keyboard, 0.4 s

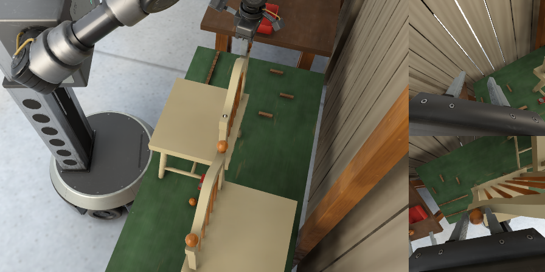R 133 844 815, 0 100 0, -40 0 -92, 38. L 152 894 1036, 87 42 -26, -48 64 -60, 50. Base. Camera 1375, 1 86 51, 100 -1 0

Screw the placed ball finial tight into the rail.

R> x38
